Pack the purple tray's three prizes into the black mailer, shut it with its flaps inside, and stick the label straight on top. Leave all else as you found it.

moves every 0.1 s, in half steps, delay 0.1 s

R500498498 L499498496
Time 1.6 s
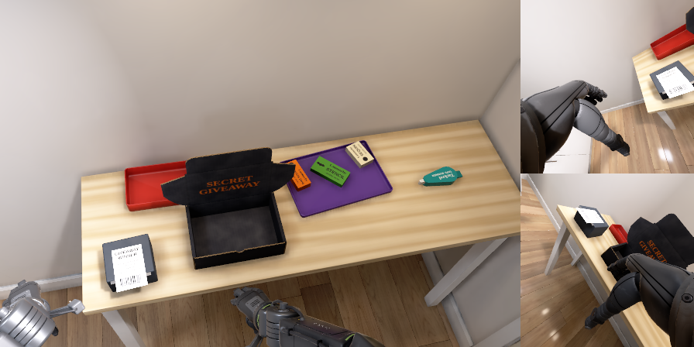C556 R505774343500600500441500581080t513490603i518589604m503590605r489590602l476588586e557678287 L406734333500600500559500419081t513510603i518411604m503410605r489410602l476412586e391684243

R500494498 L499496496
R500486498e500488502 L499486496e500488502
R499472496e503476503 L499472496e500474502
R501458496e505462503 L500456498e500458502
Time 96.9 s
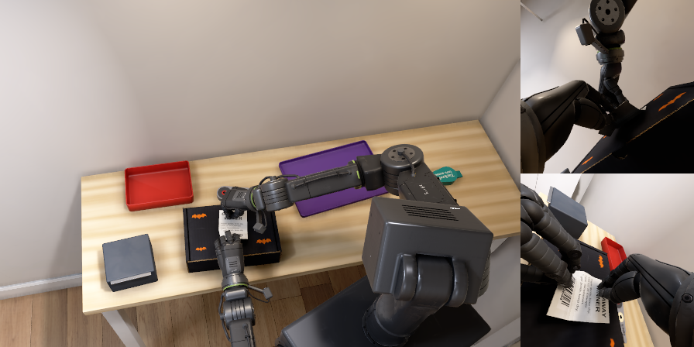C556 R492785415490599504407489536000t512534605i518542605m503541605r490542602l477544592e590724414 L494783397484554583510584447000t514465604i520458605m502456605r490463602l477459592e512769276

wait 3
L506500501500498500500
L511500501500496500500
L515500501500494500500
L513498501
L510498500502496500500t501483492i497512494r500499500
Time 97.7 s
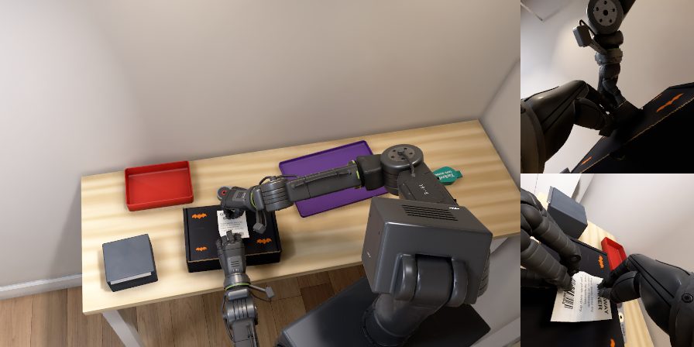C556 R492785415490599504407489536000t512534605i518542605m503541605r490542602l477544592e590724414 L495783398483554583511584447000t514466604i520458605m503457604r490464601l477459592e515769277

hold
hold
Li502510496m501506497
hold
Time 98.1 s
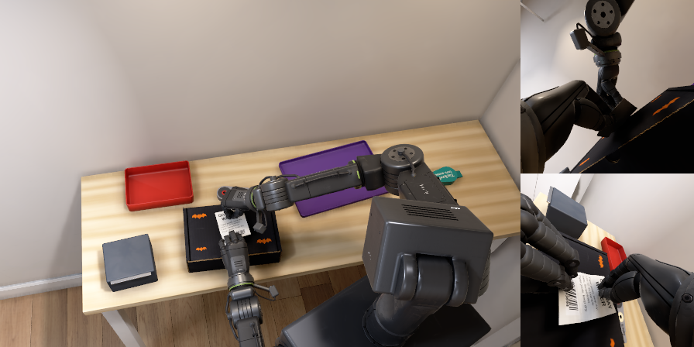C556 R492785415490599504407489536000t512534605i518542605m503541605r490542602l477544592e590724414 L496783398482553583512585448000t513466604i514458605m503459603r490463601l477459592e518768277

Lt501483493i501511495m501504497
Lt499483493i498513494m501505497
hold
hold
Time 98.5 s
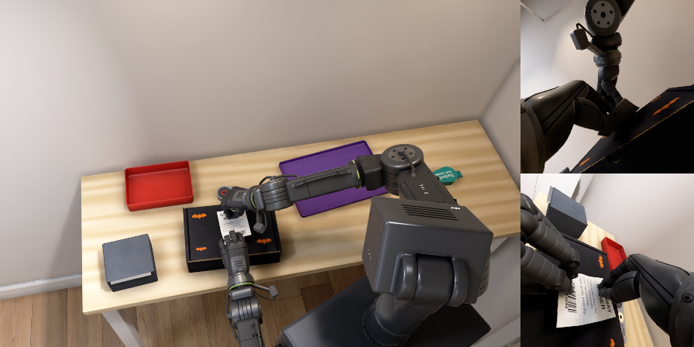C556 R492785415490599504407489536000t512534605i518542605m503541605r490542602l477544592e590724414 L496783398482553583512585448000t514466604i517457605m503459604r490463601l477459592e518768277

Li501512495
hold
hold
hold
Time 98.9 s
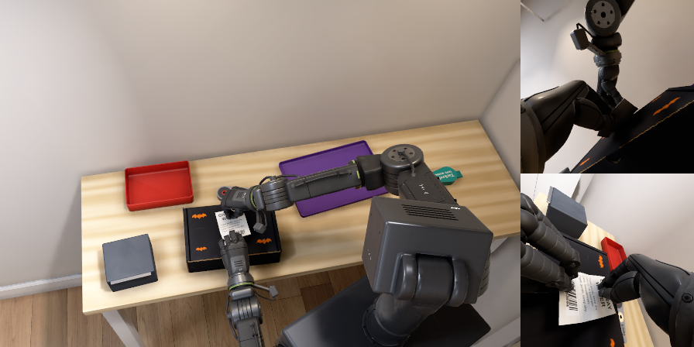C556 R492785415490599504407489536000t512534605i518542605m503541605r490542602l477544592e590724414 L496783398482553583512585448000t513466604i516457605m503458604r490463601l477459592e518768277

hold
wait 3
Lt500483493i501512494m501504498
hold
hold
